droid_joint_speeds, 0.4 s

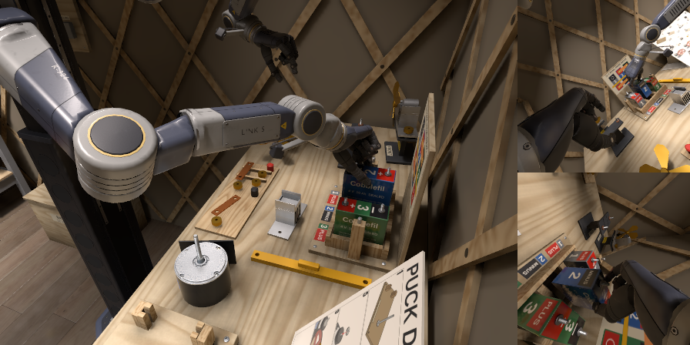R joints 9 60 -84 61 55 -28 -46, 625 94 148, 64 0 -77, 1 100 1, 23, tips 16 22 124, 16 75 125, 6 45 62, -10 43 56, -22 41 51. L joints 20 99 131 116 -59 -116 -164, 364 347 260, 48 -21 -85, -78 35 -52, 31, tips 15 -15 125, 15 -78 125, 6 -43 74, -10 -41 66, -22 -39 59. Torso joints 711. Base. Camera 642 -532 574, -32 75 -57, 93 36 -5

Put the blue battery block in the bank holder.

[-0.05, -0.03, -0.04, -0.15, 0.16, 0.07, -0.22, 0.92, 0.000, 0.000, 0.000, 0.000, 0.000, 0.000, 0.000, 0.000, 0.000, 0.000, 0.000, 0.000, 0.000, 0.000, 0.000, 0.00, 0.00, 0.00, 0.00, 0.00, 0.00, 0.00, 0.68, 0.000, 0.000, 0.000, 0.000, 0.000, 0.000, 0.000, 0.000, 0.000, 0.000, 0.000, 0.000, 0.000, 0.000, 0.000, 0.000, 0.000, 0.000, 0.000]
